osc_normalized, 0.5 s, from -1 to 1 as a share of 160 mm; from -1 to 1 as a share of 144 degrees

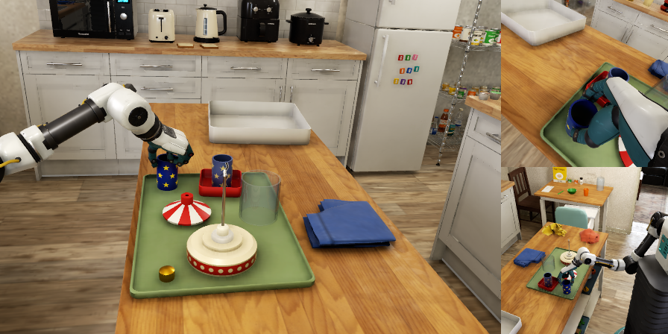R 581 -162 78, 9 39 -92, 97 -23 0, 47, tips 15 15 124, 24 77 125, 6 78 125, -10 40 63, -21 39 57. Base. Camera 83 -1068 535, 59 69 -41, 77 -63 6

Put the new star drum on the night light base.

[-0.003, -0.004, 0.121, 0.000, 0.000, 0.000, 0.33, 0.002, 0.010, 0.000, 0.000, -0.017, 0.001, 0.000, -0.023, -0.003, 0.001, -0.001, -0.026, -0.001, 0.001, -0.022, 0.000, 0.000, 0.000]
